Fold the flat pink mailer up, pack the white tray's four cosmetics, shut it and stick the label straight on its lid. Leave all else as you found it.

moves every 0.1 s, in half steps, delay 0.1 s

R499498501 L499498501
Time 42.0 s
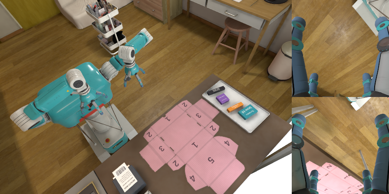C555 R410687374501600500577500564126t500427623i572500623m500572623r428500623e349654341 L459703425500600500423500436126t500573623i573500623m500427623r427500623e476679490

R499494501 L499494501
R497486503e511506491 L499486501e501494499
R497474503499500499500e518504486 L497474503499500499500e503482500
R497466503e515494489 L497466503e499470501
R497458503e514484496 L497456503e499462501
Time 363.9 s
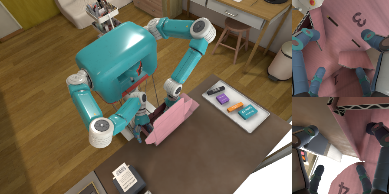C555 R473724340506571429595473481091t500448623i557500623m500552623r448500623e439656319 L513726379498600499576502565086t500550623i549500623m500451623r450500623e553634428

Ri491500501 Lr494500501
Re504490504
R501498499500498503500i491500501 Li503500502
R500496497502498507500e504480504
R500496497502498510500
R499496499502500513500e507478507
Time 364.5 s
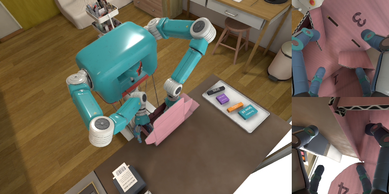C555 R473724340505571430595476482091t500448623i556500623m500552623r448500623e440653321 L513726379498600499576502565086t500550623i550500623m500451623r450500623e554634429

R497496497504500517500i491500500
R497498497504500517500e508478509 Li503500501r493500501
R499500499505502515500e509482508
R500502497504502514500i489500501e507484507
R499508499503502511500i488500501 Lr492500501
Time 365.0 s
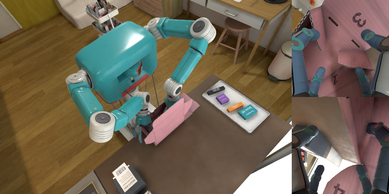C555 R473724340495574433597488480091t500448623i557500623m500552623r448500623e443648323 L513726379498600499576502565086t500550623i550500623m500451623r452500623e553633428

R499510499 Lr491500500
R496512496
R494512495 Lr491500500
R494512495 Lr491500500
R494512495i493500501m500498500 Li504500501
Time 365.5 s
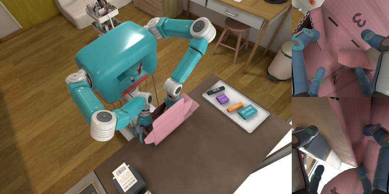C555 R473725341493575434597490479093t500448623i553500623m500554623r448500623e444649323 L512726379498600499576502565086t500550623i549500623m500451623r451500623e553633428

Ri494500501 Lr491500500
R494508492i495500501m500497500
Ri496500501
Ri497500501m500496500 Lr491500500
R494506492 Li505500500
R494502492i498500502
R494496495i498500502
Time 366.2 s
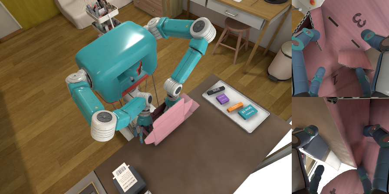C555 R473726341493575434597490479093t500447623i552500623m500554622r448500623e443649323 L512726379498600499576502565086t500550623i550500623m500451623r450500623e553633428

R494490495i499500501m500495501 Li505500501r490500501
R496486496499500501500i498500501
R494488498499502499500m500496501e499482501
R492492501498502496500e505478510
R492496503498504493500i493500500m500500501e503482505
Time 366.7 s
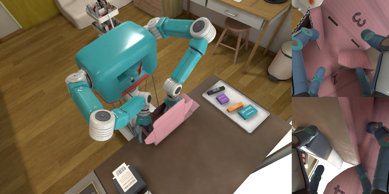C555 R473723341493575434597489478090t500448623i558500624m500551623r448500623e443646323 L512726379498600498576502565086t500550623i551500623m500451623r450500623e553633428

R492498503500504494500i492500500m500502500e502490504
R493500502498502496500i491500500 Li503500501
Ri491500500m500502499
Ri491500500 Lr492500500
Ri490500500 Li502500501
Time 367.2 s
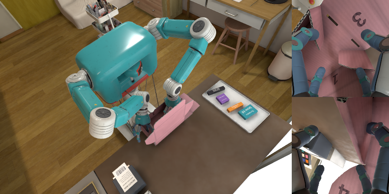C555 R471724341495574433595483475091t500448623i558500623m500552623r448500623e444644325 L512726379498600498576502565086t500550623i551500623m500451623r448500623e553633428

Ri490500500 Lr493500500
hold
Ri489500500 Lr496500501
Li501500501r498500501
Lr500500502
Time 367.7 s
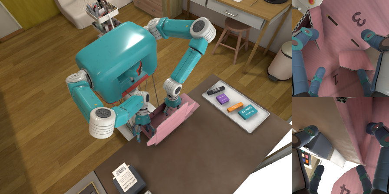C555 R471724341495574433595483475091t500448623i557500623m500552623r448500623e444644325 L513726379499600498576502565086t500550623i551500623m500451623r445500622e553633428

R496498499501500501500i488500500 Lr501500502
Lr502500502
R497498500502500504500 Li500500502r502500502
R499498499503502505500i488500500 Lr503500502
R498498496506502508500i488500500 Lr503500502
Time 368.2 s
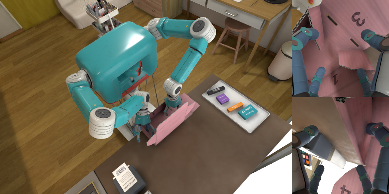C555 R471724341493575434595484473091t500448623i556500623m500552623r448500623e444644324 L513726379499600498576502565086t500550623i551500623m500451623r447500623e553633428

R498500496510500509500i488500500 L502524507i499500501r503500502
R498502496510498509500i487500501 L499524507r503500502
R500504497506498508500
R500508497505500507500 L499522504r500500501
R499514499i486500501 Li500500501
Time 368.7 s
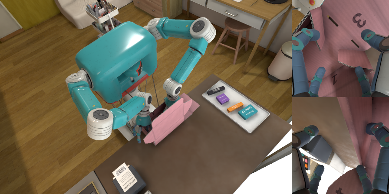C555 R472724341489578438595490471091t500448623i556500623m500552622r448500623e442644323 L512726379498600499576502565086t500550623i550500623m500451623r452500624e553633428

R497518497m500501501
R497518497 Lr499500500
R497518497m500501502 Li501500501
Ri486500500
hold
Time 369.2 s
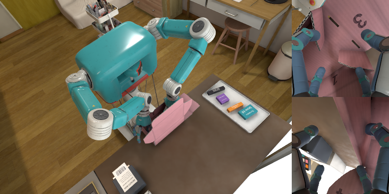C555 R472724341491578438595488471091t500448623i556500623m500552622r448500623e442645323 L512726379498600499576502565086t500550623i549500623m500451623r450500623e553634428

Rm500501503 Lr499500501
hold
Li502500502
R498520496
R498522496
R498524496
